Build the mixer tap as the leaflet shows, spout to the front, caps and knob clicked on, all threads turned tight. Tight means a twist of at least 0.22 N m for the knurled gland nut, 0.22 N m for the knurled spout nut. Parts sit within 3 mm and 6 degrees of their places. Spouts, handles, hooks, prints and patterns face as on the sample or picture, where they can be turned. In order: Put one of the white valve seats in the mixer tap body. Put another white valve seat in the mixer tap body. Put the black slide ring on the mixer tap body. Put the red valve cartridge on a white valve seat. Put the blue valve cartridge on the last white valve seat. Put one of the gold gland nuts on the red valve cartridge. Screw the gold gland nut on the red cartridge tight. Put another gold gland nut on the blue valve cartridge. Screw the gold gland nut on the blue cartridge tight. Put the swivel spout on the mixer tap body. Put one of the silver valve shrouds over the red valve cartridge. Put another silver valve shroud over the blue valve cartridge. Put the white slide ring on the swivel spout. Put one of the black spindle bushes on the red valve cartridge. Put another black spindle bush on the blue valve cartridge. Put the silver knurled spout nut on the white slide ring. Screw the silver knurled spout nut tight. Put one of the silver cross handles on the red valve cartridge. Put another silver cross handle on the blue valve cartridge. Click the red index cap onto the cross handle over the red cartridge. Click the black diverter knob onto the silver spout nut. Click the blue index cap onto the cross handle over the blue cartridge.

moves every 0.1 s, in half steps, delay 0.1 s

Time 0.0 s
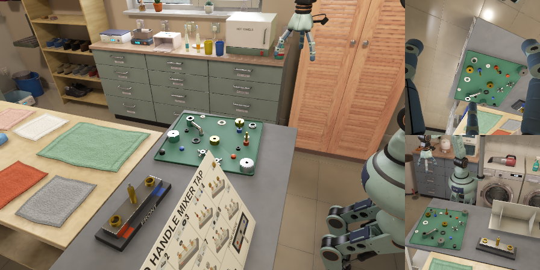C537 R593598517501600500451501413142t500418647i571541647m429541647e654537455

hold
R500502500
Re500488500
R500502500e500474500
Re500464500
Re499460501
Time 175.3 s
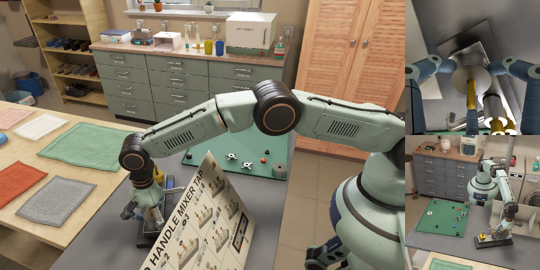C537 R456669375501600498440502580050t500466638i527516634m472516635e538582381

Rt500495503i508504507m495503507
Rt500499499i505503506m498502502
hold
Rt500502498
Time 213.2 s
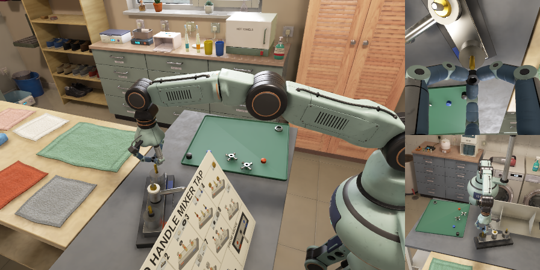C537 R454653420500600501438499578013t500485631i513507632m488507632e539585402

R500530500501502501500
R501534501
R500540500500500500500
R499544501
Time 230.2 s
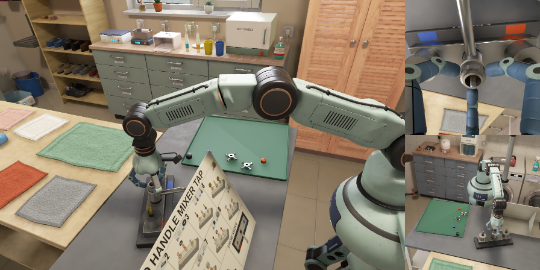C537 R455659398499600500468500405039t500473632i524514633m476514633e540578391

R500498500501382501500
R500498500503384500500
R500500500503384500500
R500500500500384500500
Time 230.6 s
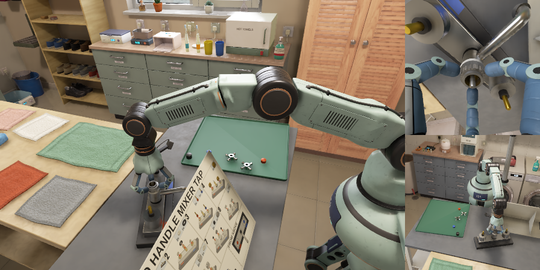C537 R455659398500600501553501415039t500473632i524514633m476514633e540578391

R500500500500386500500
R500500500501392501500
R500500500500432500500
R500498500500478500500
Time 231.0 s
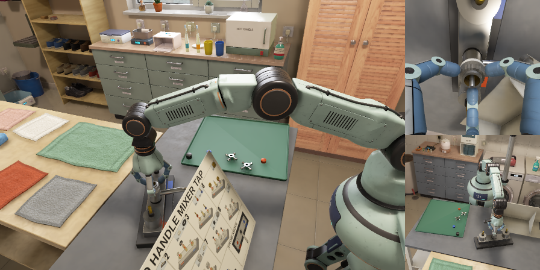C537 R455659398500600500596500471039t500473632i524514633m476513633e540579391

hold
R500500500500500500500
hold
Rt500505500i496497500m505498500
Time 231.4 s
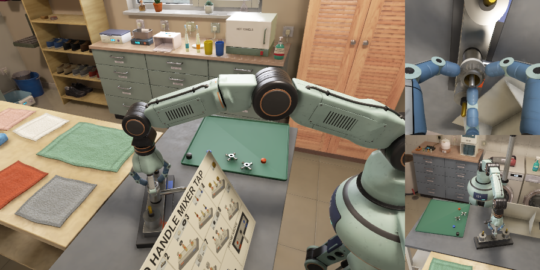C537 R455659398500600500596500473039t500473632i524514633m476513633e540579391

R500500500500502500500
R501500499500504500500i496498500m505497500
R501500501500508500500t500498500i496498500m500500499
R501502501500512500500i496498500
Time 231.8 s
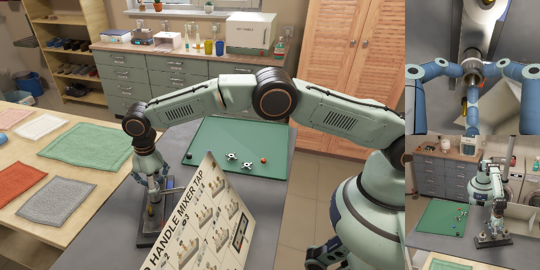C537 R455659398500600500595500470032t500476633i520511633m479512633e540578391

R500502500500524500500t500502498i496498498m505497497
R500500500500542500500t500508496i492495494m512493493
R500500500500574500500t500511495i489494492m515491492
R500500500499602499500t500509496i489495493m513491493
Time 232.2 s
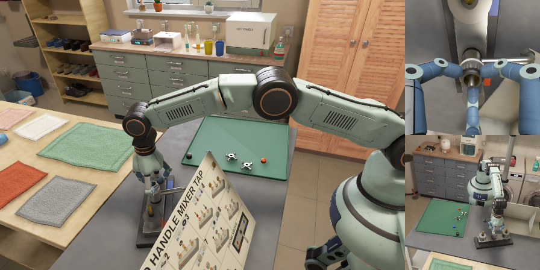C537 R455659398500600500585500447029t500476632i519509632m480512632e540578391

R500502500499610499500i488495492m513490492
R499502501500614500500t500511494i486494490m514489490
R499502501500616500500t500512494i484493489m516488489
R499502501499614499500t500512493i483492488m517487488
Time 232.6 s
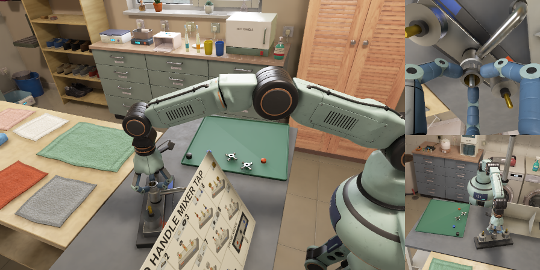C537 R455659397499600500517500401029t500477632i519510632m481513632e540578391

R499502501499614499500m516487488
R500502503499614499500
R500502503499614499500
R500502503499614499500
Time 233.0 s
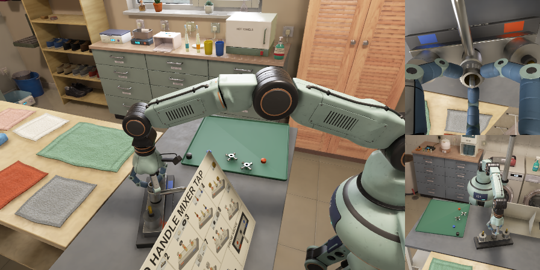C537 R455659397500600500427500431029t500477632i519510632m481513632e540578391

R500502503499614499500
R500502503499616499500
R500502503499614499500
R502502504500616500500i482493487m515486488
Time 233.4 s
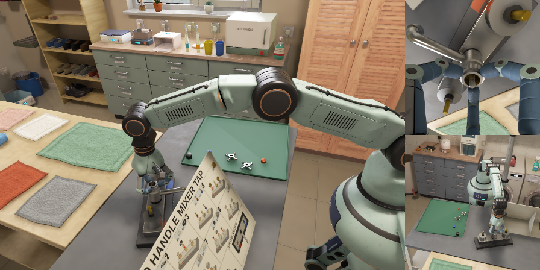C537 R455659397500600500400500500029t500477632i519509632m481513632e540579391

R502502504500616500500
R503502503499614499500
R503502503499614499500
R503504503499614499500
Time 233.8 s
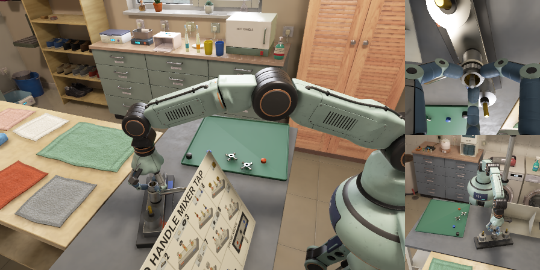C537 R455659397500600500435500576029t500477632i519509632m481513632e540578391

R503504503499616499500m515485488
R503504503500614500500
R504504501500614500500
R503504500499616499500
